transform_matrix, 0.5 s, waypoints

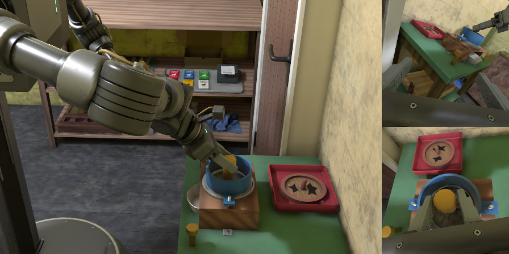R 579 -163 134, 68 16 -71, 23 -97 0, 41. L 444 145 61, 67 -74 -9, -71 -67 22, 110. Camera 525 -1077 793, -3 85 -52, 100 4 0
right matrix: 0.694 0.229 0.682 0.579 0.162 -0.973 0.161 -0.163 0.701 -0.001 -0.713 0.134; gripper: 0.041
left matrix: 0.224 -0.712 0.666 0.444 0.080 -0.667 -0.741 0.145 0.971 0.219 -0.092 0.061; gripper: 0.110

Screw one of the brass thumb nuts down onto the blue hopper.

right matrix: 0.699 0.237 0.675 0.574 0.172 -0.971 0.163 -0.164 0.694 0.002 -0.720 0.152; gripper: 0.049
left matrix: 0.223 -0.712 0.666 0.444 0.080 -0.667 -0.741 0.145 0.971 0.219 -0.092 0.061
